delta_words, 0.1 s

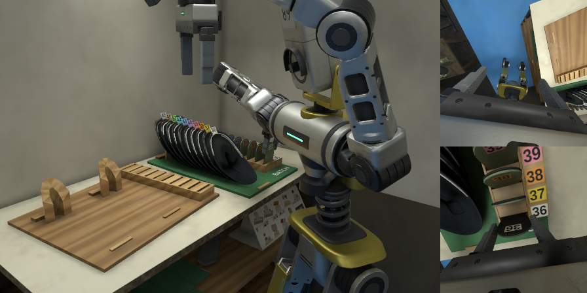R 215 521 1549, -14 98 12, 63 0 78, 68. L -44 96 736, 0 100 0, -36 0 93, 110. Base. Camera 628, 0 31 95, 100 -1 0

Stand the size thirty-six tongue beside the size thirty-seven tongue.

R left 2 down 4 away 2 tipnear 1 tipright 1 close 10 L right 0 B500500500
